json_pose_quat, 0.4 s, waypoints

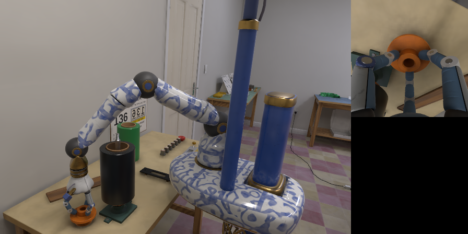R 399 411 54, -1 -2 -100, 100 -4 -1, 42, tips 0 -30 147, 25 14 147, -25 15 147. Base. Camera -273 869 651, 50 -82 -28, -84 -54 6
{"arm": {"position": [0.399, 0.411, 0.054], "rotation": [0.004, 0.721, 0.693, -0.011], "gripper": 0.042, "thumb": [0.000, -0.030, 0.147], "index": [0.025, 0.014, 0.147], "middle": [-0.025, 0.015, 0.147]}, "base": [0.000, 0.000, 0.000]}

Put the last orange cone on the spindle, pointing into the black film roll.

{"arm": {"position": [0.399, 0.412, 0.057], "gripper": 0.021, "thumb": [0.000, 0.000, 0.132], "index": [-0.012, -0.007, 0.123], "middle": [0.012, -0.007, 0.123]}}
